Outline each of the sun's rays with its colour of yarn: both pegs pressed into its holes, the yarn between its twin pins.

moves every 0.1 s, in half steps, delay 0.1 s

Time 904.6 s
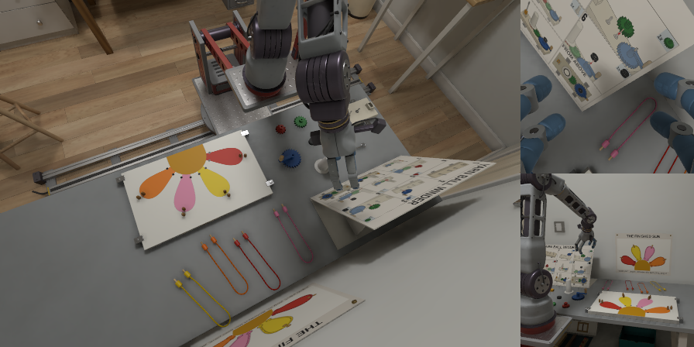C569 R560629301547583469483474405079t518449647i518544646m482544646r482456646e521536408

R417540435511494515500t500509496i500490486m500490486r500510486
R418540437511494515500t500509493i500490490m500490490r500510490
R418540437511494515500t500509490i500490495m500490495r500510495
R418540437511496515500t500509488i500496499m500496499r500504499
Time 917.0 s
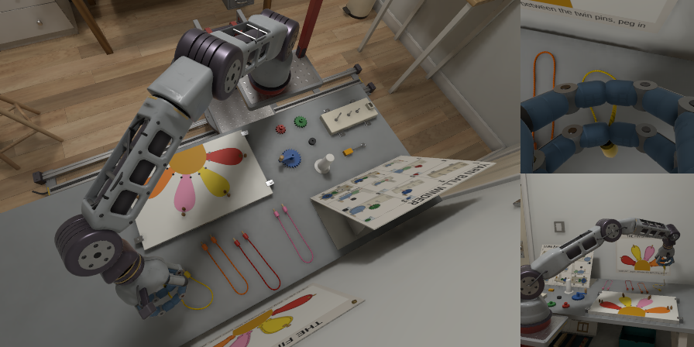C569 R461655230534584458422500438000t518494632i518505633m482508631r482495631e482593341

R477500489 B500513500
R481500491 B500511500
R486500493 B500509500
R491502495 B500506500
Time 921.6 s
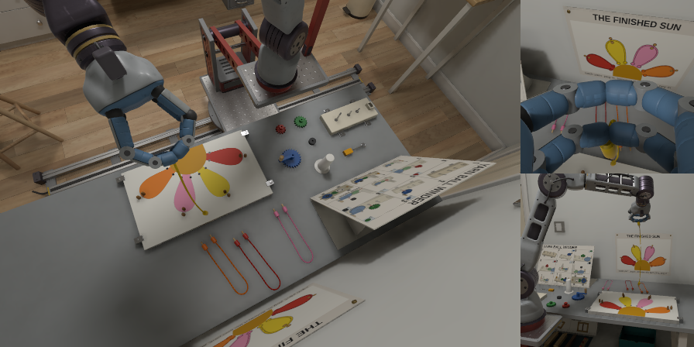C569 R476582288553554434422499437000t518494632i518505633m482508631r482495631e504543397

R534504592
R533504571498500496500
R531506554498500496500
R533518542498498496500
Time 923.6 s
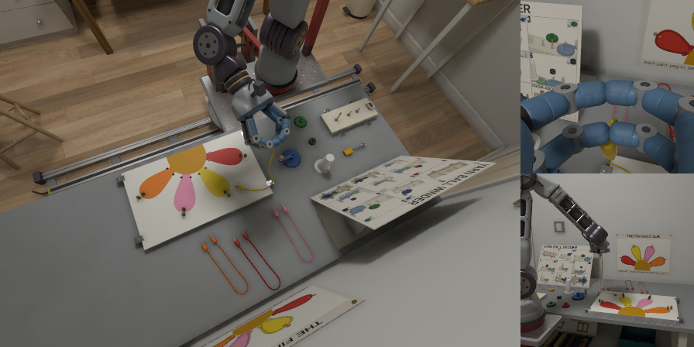C569 R519625317558541430423500436000t518494632i518505633m482508631r482495631e524536418

R451584560497500497500
R432582553497500497500
R424578546497500497500
R417576525498500496500
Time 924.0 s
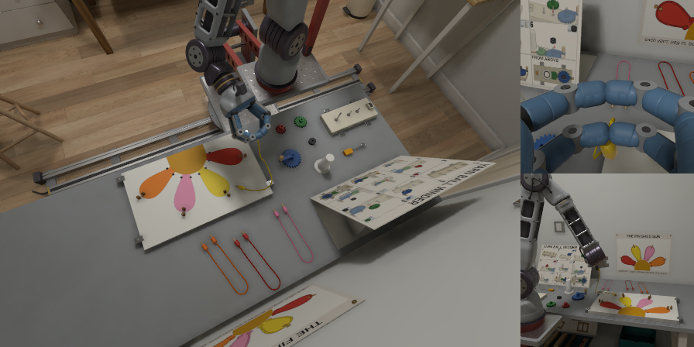C569 R509642329559537428423500437000t518494632i518505633m482508631r482495631e513538410

R410572502497500497500
R408568478497500497500
R408562463497500497500
R408560454
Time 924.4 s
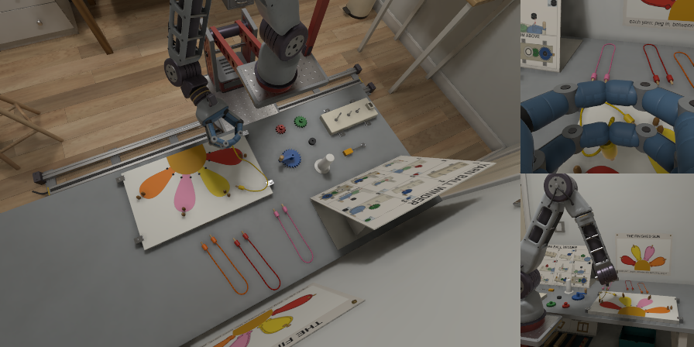C569 R491656329560534427423500436000t518494632i518505633m482508631r482495631e490548399

R411560455497500499500
R425560466497500497500
R442560479
R462552493
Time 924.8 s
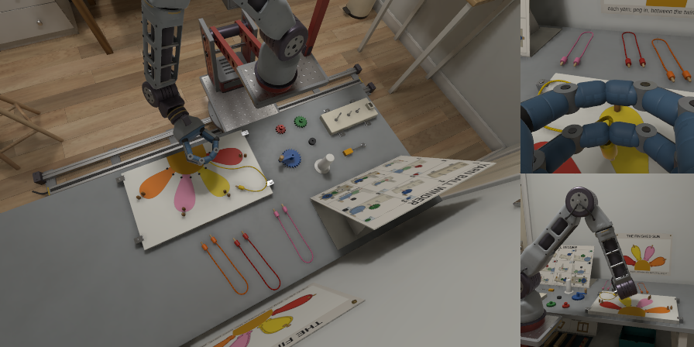C569 R475669321561531427423500436000t518494632i518505633m482508631r482495631e472562390

R479544503
R491526504
hold
R500500500
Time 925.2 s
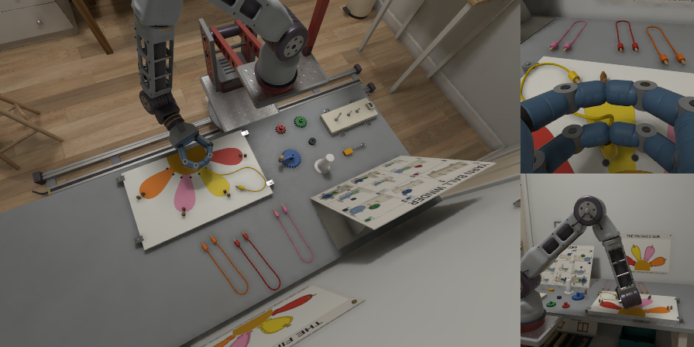C569 R470676321561531427423500436000t518494632i518505633m482508631r482495631e465570387

hold
hold
hold
hold
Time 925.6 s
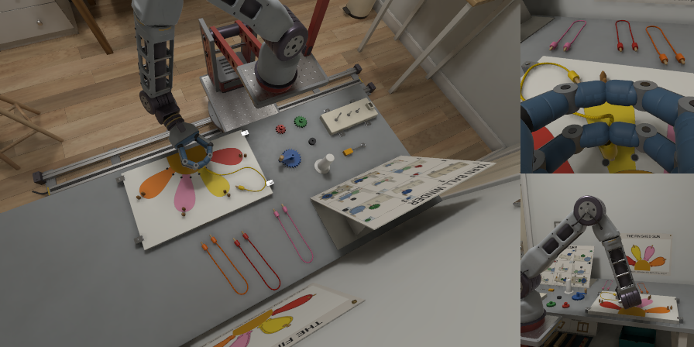C569 R470676321561531427423500436000t518494632i518505633m482508631r482495631e465570387

hold
hold
hold
hold
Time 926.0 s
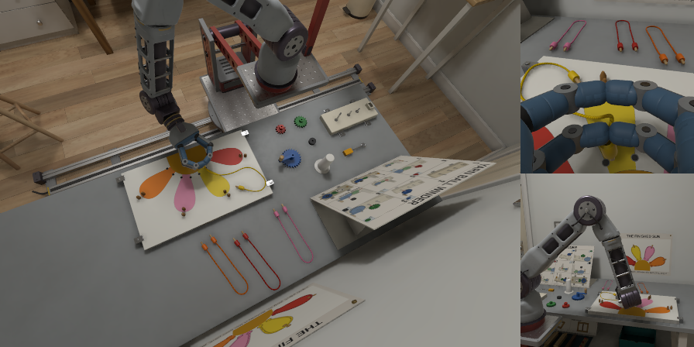C569 R471676321561531427423500436000t518494632i518505633m482508631r482495631e465570387

hold
hold
hold
hold
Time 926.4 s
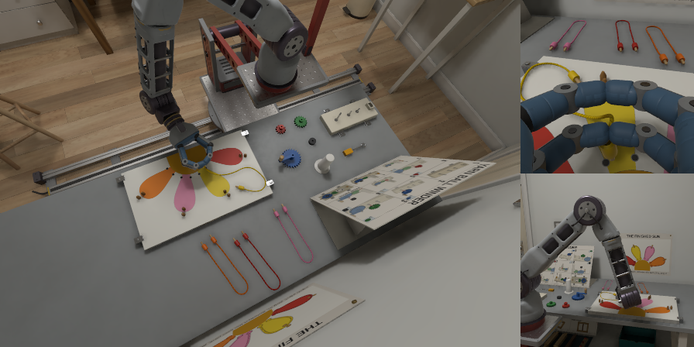C569 R471676321561531427423500436000t518494632i518505633m482508631r482495631e465570387

hold
hold
hold
hold
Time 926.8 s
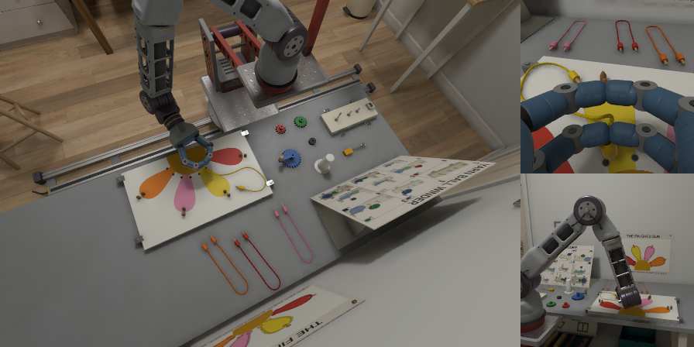C569 R471676321561531427423500436000t518494632i518505633m482508631r482495631e465570387

R503504503
R508508503
R508510503
R507508501
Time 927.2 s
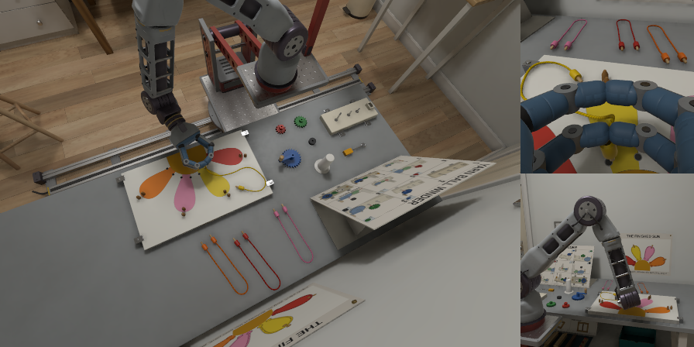C569 R471677321561531427423500436000t518494632i518505633m482508631r482495631e464570387

R503508503
R503508501
R500510500
R500510500
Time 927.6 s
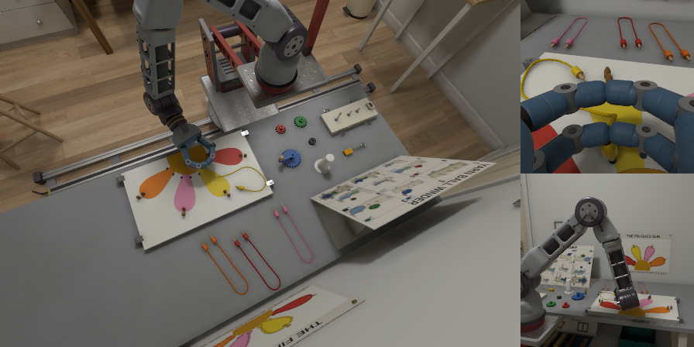C569 R472679322561531427423500436000t518494632i518505633m482508631r482495631e464571386

R496506500
R493502499
R493502499
R493502499
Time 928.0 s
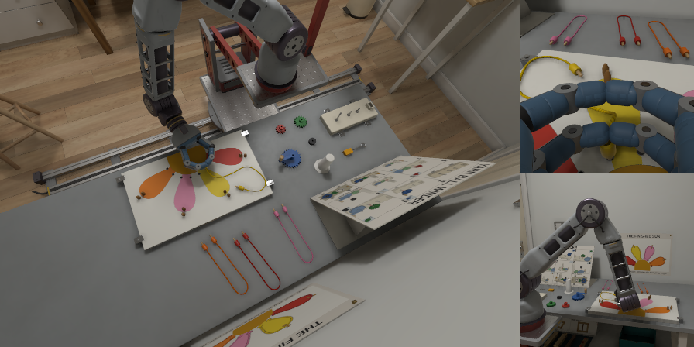C569 R471680321561531427423500436000t518494632i518505633m482508631r482495631e463572386

R496504500
hold
R500508500
R500510500
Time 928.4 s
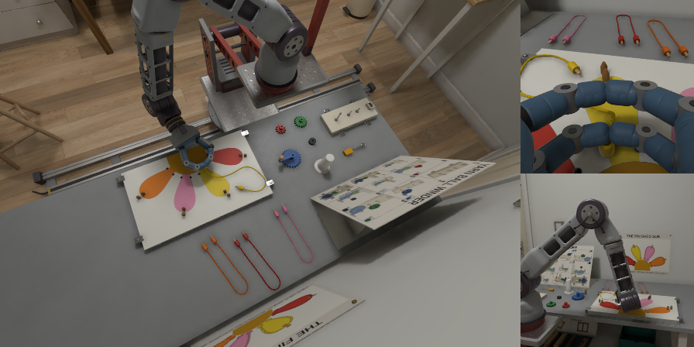C569 R471680322561531427423500436000t518494632i518505633m482508631r482495631e462572386

R499512498
R499510498
R500514500
R500514500498500501500
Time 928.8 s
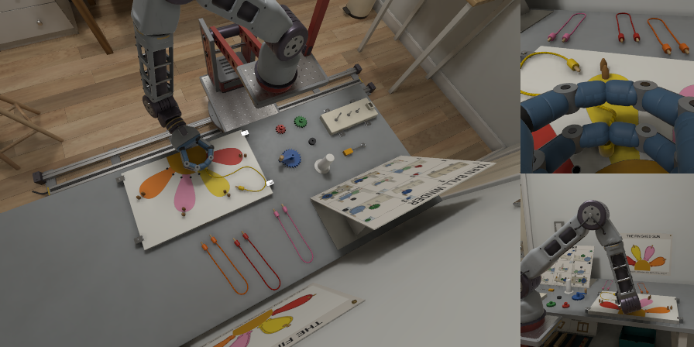C569 R471682321561531427423500436000t518494632i518505633m482508631r482495631e462574385

R500514500
R500514500
R500514500
hold
R500508500
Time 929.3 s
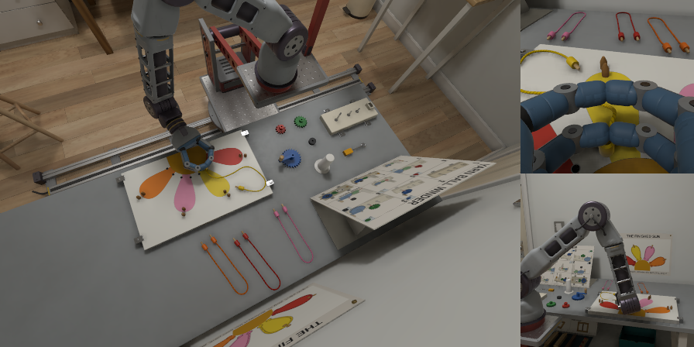C569 R471683321560531427423500436000t518494632i518505633m482508631r482495631e461574385

R500500500
R500496500
R498494501
hold
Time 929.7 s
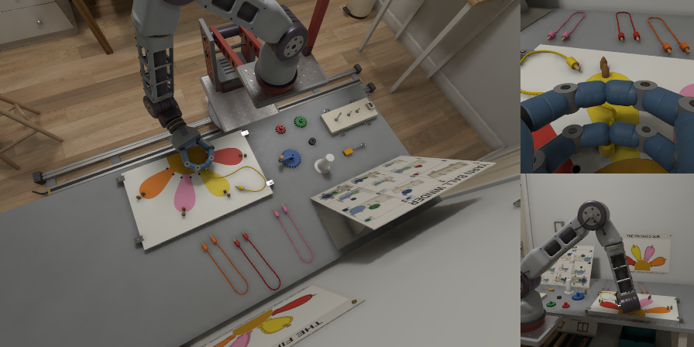C569 R471682321560531427423500436000t518494632i518505633m482508631r482495631e461574385

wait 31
R500500500
hold
hold
hold
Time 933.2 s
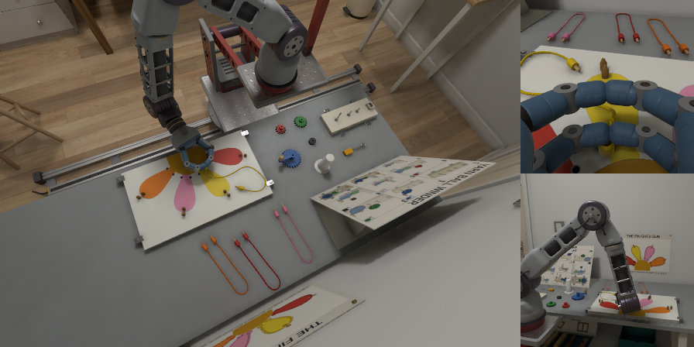C569 R471682321561531426423500436000t518494632i518505632m482508631r482495631e461574385

Rt500507495i500489492m500491494r500509494
Rt500499497i500498495m500498497r500501497
Rt500488499i500511498m500510499r500489499
R502498499503498501500t500483500i500519499m500516500r500482500
R508488494508494507500t500485500m500517500r500482500
R521476488516486515500m500510500r500489500
R539466480527478525500m500504500
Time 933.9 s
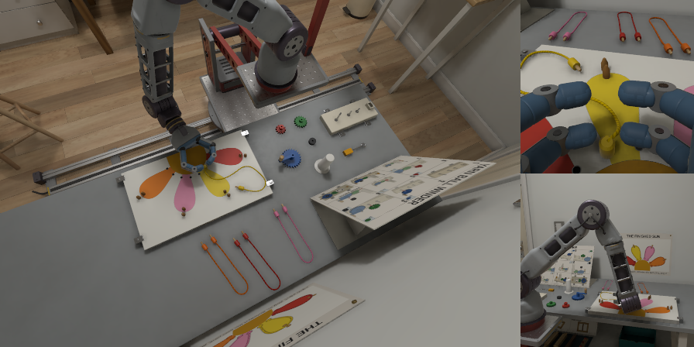C569 R471681321561533428424500435024t518479631i518519631m482520631r482480631e463572385

R553464471534470535500t500499500r500499500
R565470468535466541500
R570482465534466544500
R575494463533466547500
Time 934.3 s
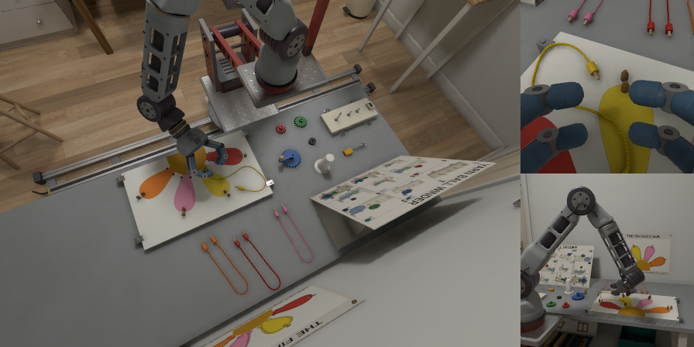C569 R481675317563560450438499421032t518476631i518524631m482524631r482476630e481559383

R577502462529466548500
R576510465525466550500
R573518468523468549500
R566526472516472543500
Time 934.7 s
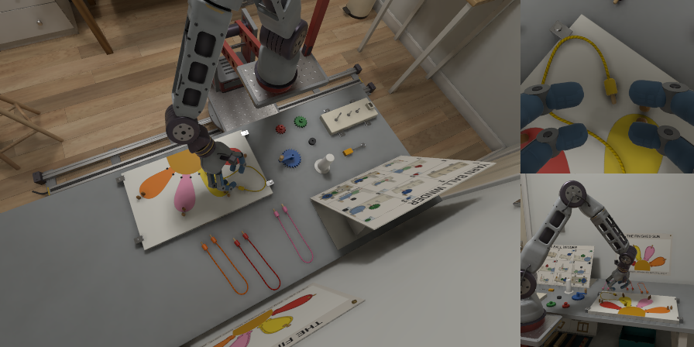C569 R496676310546586479459500409032t518476631i518524631m482524631r482476630e501553378

R554534475511478534500
R540540482507486521500
R527540487
R513524494
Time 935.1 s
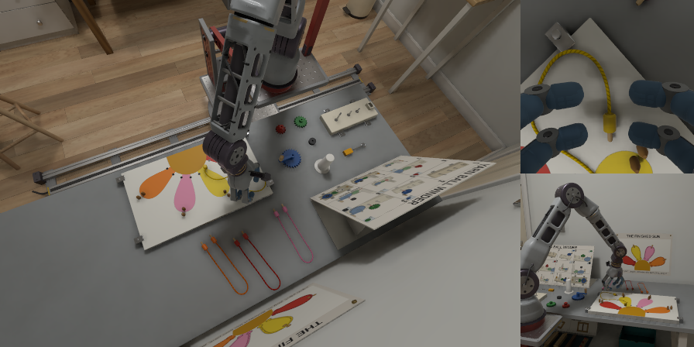C569 R507683305525596493474500403032t518476631i518524631m482524631r482476630e512554371

hold
hold
hold
Rt500503500i500498500m500498500r500501500
R498504501t500506500i500495500m500495500r500505500
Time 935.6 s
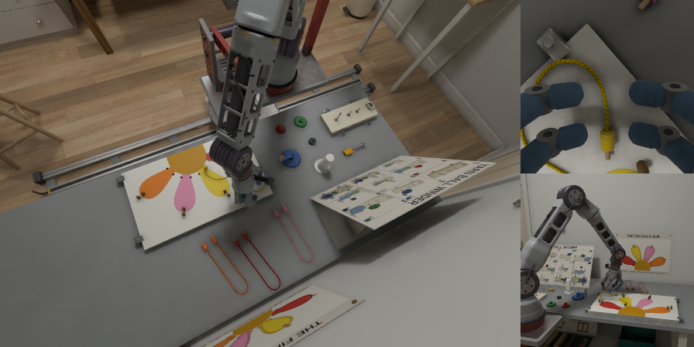C569 R508686304525597494475500403032t518476631i518524631m482524631r482476630e512555369

R496508502498502501500i500495500
R495510503i500495500m500495500r500505500
R496510502t500502500m500496500r500504500
R498512501t500497500m500499500r500501500
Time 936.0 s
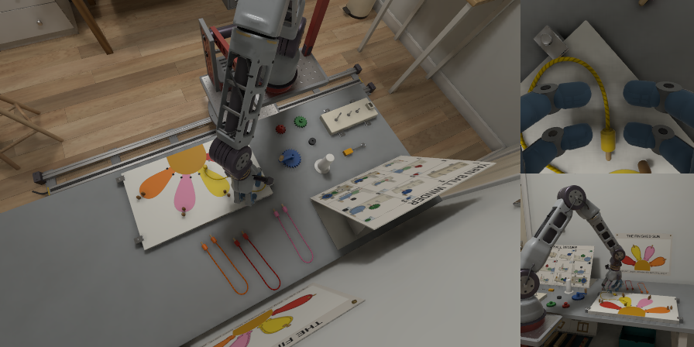C569 R508687305525597493474499403022t518482631i518519631m482520631r482481630e512555369

R500512500t500500499i500495498m500496499r500504499
R500512500t500499500i500499500m500499500r500501500
R500512500t500501500i500499500
R500510500t500503499i500497498m500496498r500504498
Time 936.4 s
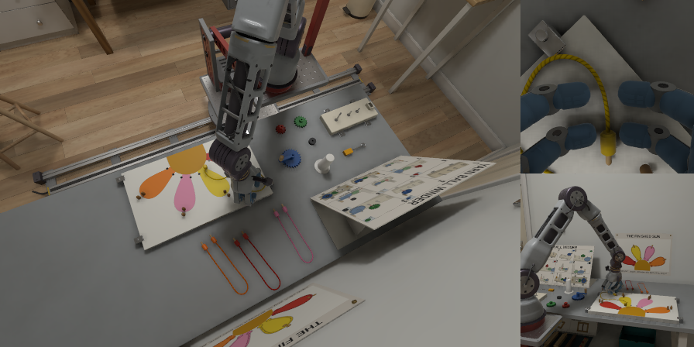C569 R507690305525597493474499403018t518481630i518515630m482516630r482484630e511557367

R500510500t500502500i500501500m500501500r500499500
R500508500r500499501
R500508500m500502501
R500506500
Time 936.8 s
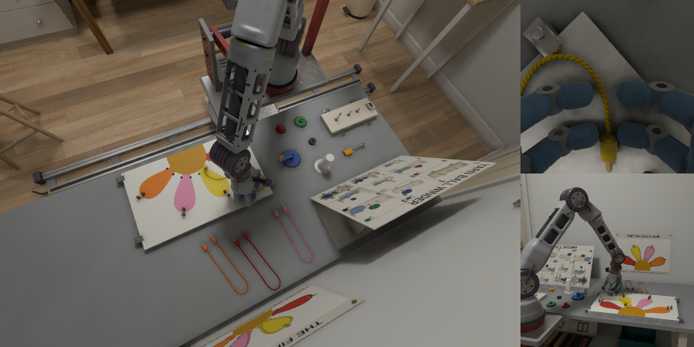C569 R507692305525597493474499403016t518483630i518515630m482516630r482484630e511558366

R500500500m500501501
hold
hold
Rr500498501
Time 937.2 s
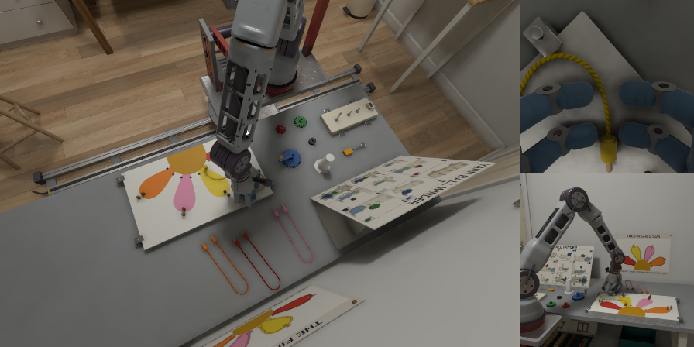C569 R507692305524597493474499403018t518483630i518516630m482517630r482484630e511558366

hold
Rm500501501r500498502
Rt500503500i500497500m500498500r500502501
Rt500505500i500496500m500496500r500504500
Ri500495500m500495500r500505500
Rt500504500i500495500m500495500r500505500
Rt500503500i500495500m500496500r500504500
Rt500503500i500495500m500496500r500504500
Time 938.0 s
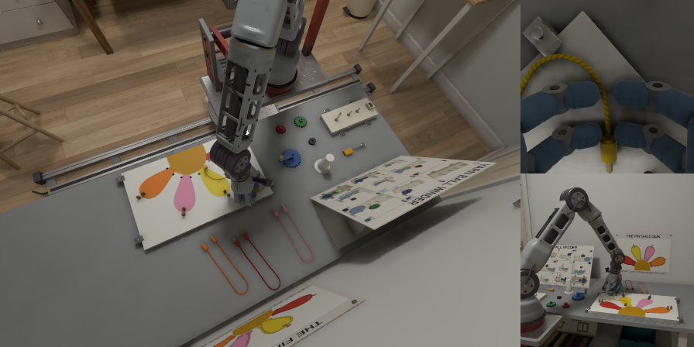C569 R507692305525597493474499403008t518488630i518512630m482512630r482488630e511558366

Rt500503500i500495500m500496500r500504500
Rt500504500i500495500m500496500r500504500
Rt500504500i500495500m500496500r500504500
Rt500504500i500495500m500495500r500505500
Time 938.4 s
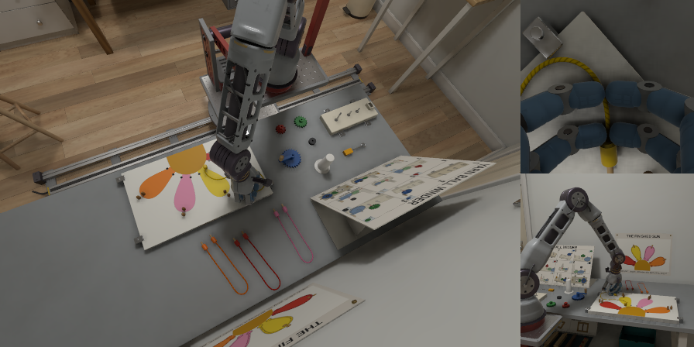C569 R507692305525597493474499403000t518492631i518506630m482509630r482492630e511558366

Rt500505500i500495500m500495500r500505500
Rt500505499i500495499m500494500r500505500
Rt500506498m500499499r500501499
Rt500502498i500496497m500497498r500503498
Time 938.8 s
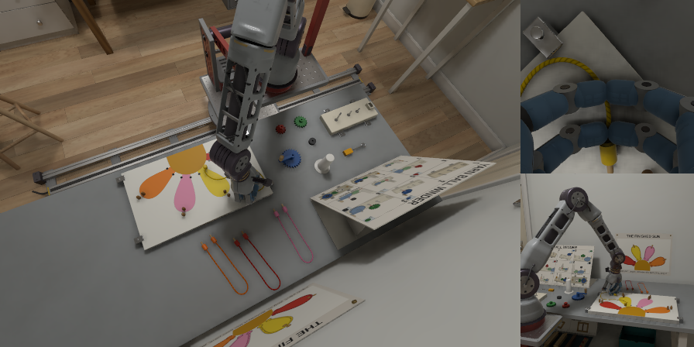C569 R507691305524597493474499403000t518494632i518506633m482507632r482493632e511557366

Rt500504496i500492495m500494496r500506496
Rt500506495i500489493m500491495r500509495
Rt500508495i500488493m500490495r500510495
Rm500490495r500510495
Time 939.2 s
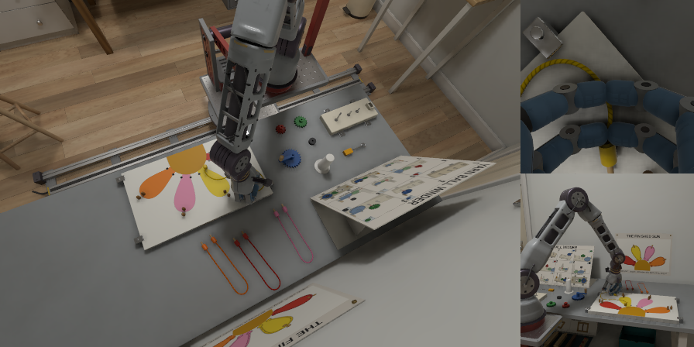C569 R507692305524597493474499403000t518494631i518505632m482507631r482493631e511557366

Ri500489493
R500492500500498496500
R500470500498496490500
R498440505494492483500
